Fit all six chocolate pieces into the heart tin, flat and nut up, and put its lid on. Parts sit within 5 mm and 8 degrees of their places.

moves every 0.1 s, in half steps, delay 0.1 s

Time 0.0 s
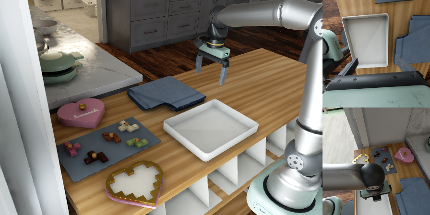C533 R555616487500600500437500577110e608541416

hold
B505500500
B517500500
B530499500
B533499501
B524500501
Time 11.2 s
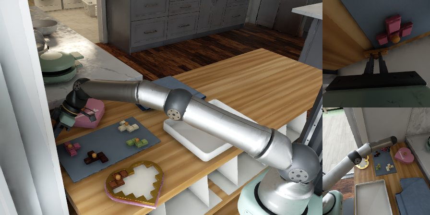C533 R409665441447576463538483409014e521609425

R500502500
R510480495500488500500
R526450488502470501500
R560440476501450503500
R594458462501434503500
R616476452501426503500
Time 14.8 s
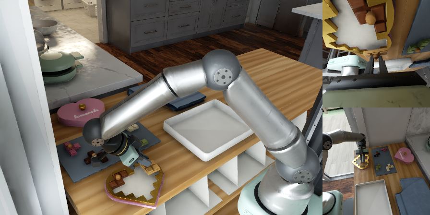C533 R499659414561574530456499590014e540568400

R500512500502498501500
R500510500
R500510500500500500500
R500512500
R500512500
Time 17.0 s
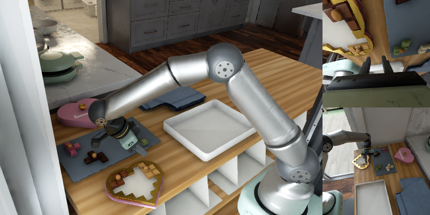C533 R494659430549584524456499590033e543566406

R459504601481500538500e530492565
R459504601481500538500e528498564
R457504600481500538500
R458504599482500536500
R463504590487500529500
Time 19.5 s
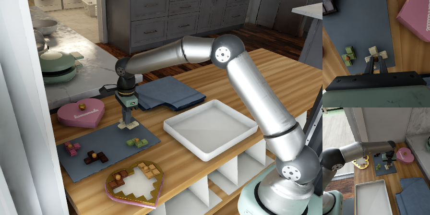C533 R476660470500600500448500585014e552569436

R508486388500444500500
R509494386500440500500
R506498387500436500500
R508500388500434500500e514480478
R509500386498432499500
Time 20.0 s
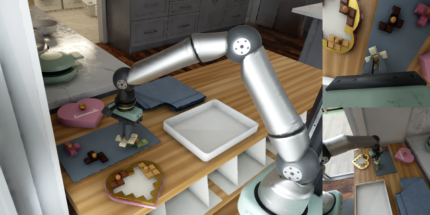C533 R478657438499600501410499544014e558559425

R508500388498434499500
R507500385500438500500
R509500390500444500500
R509500402500454500500
R506504417500464500500
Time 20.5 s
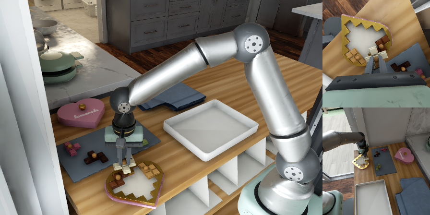C533 R481657408500600500401500486014e560555418

R504508439498476499500
R501512461498486499500
R499508483500494500500
R500502496
hold
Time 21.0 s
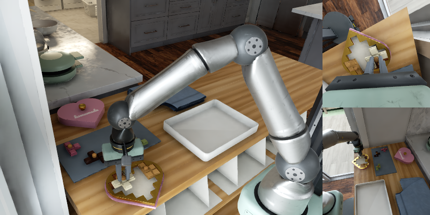C533 R481659395500600500405500470014e558556414

hold
hold
R500506500
R500510500
R500512500
R502510501
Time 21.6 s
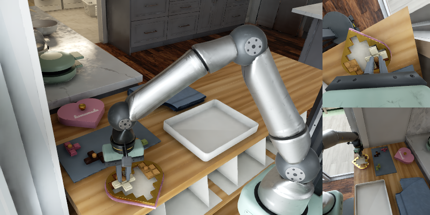C533 R481660396500600500405500470014e557556414

R502510501
R500510500
R500512500503500499500
R500512500
R500510500500500500500
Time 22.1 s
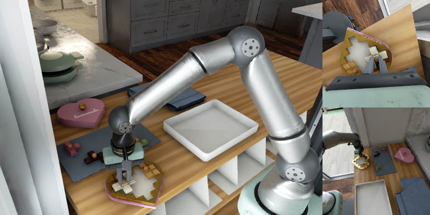C533 R482664396500600501405500470014e556557414

R500510500
R500510500
R498510499
R497510501
hold
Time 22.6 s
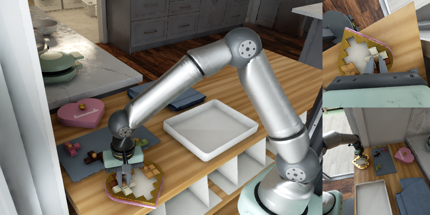C533 R481667396500600501405501470014e554558414

hold
R500500500500500500510
R500500500500500500508
hold
R493484507500498500500
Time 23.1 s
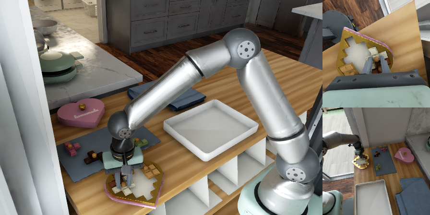C533 R481667396500600501405501470022e554558415

R482462517500496500511
R463464541500490500500
R439480566500482500500
R425494580498478499500e461548549
R425498580498476499500e456556548
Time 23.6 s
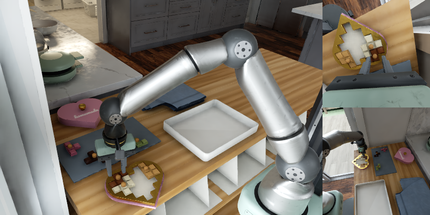C533 R473661405500600501407500463033e552561418

R430502576499478502500e458556538
R436504566501480503500e462554528
R450508554502486501500
R466512536500492500500
R481510519
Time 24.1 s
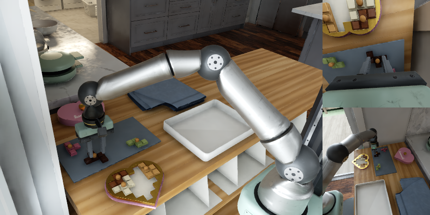C533 R455661424500600500416500446033e541576428

hold
R499500502
hold
hold
R501508498
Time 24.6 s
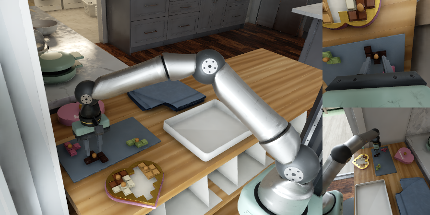C533 R452662427500600500417500444033e539579429

R501518498
R500522500
R500520500500500500467
R500512500
hold
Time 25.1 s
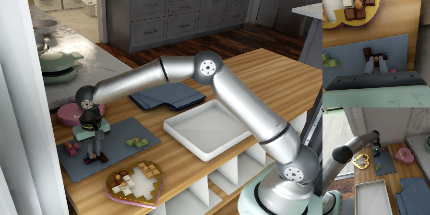C533 R452667427500600500417500444014e538580430

hold
hold
R505486496500512500500
R512462491500532500500
R525454482500550500500
R535468474500564500500
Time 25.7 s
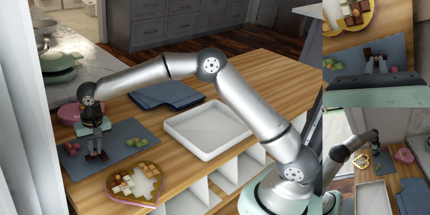C533 R454662425500600500409500459013e540577428

R538482469500572500500
R538488469500574500500
R537492474501574498500
R537496474499574497500
R535498474500574500500
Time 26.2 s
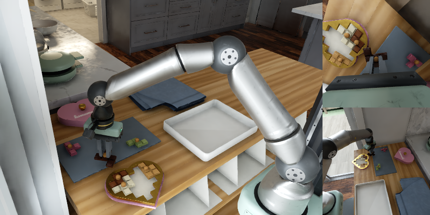C533 R465658417500600500404500527013e548565419

R532498475500574500500
R532498475500574500500e520476475
R532500475500574500500
R532500475500576500500
R532500475498574499500
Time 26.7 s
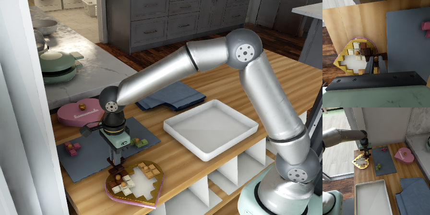C533 R474657410500600500445500584013e554558411

R532498478500574500500
R534498476500574500500
R533500473500574500500
R535500474500574500500
R536500473500574500500
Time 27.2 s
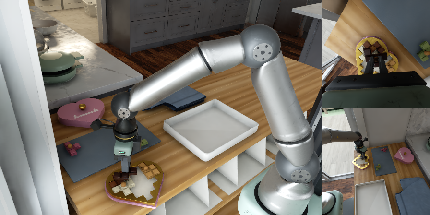C533 R483657403500600500514500599013e560552403

R537500471498574499500
R539500470498574499500
R542502470500574500500
R539506470500564500500
R535510474500550500500
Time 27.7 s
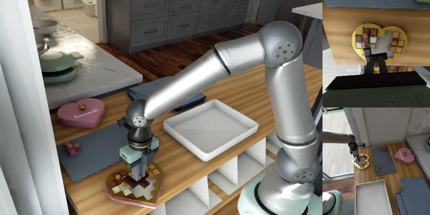C533 R494658395500600500575500566013e568548395

R522510483500532500500
hold
hold
hold
hold
